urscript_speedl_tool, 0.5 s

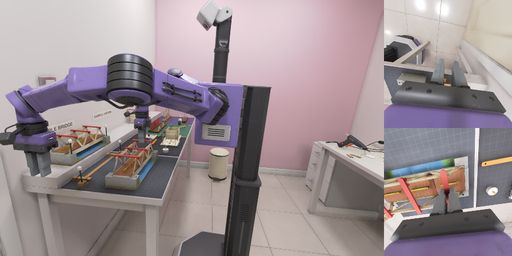R -250 319 931, 0 100 0, 9 0 100, 11. L -444 287 505, 0 100 0, -100 0 10, 21. Base. Camera 449, 1 25 97, 100 -5 0

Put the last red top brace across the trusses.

speedl(in_tool([0.000, 0.000, 0.010, 0.00, 0.00, 0.00]), a=5) # right
rq_move(255) # right
speedl(in_tool([0.000, 0.000, 0.000, 0.00, 0.00, 0.00]), a=5) # left
rq_move(198) # left
set_base([0.000, 0.000, 0.000])
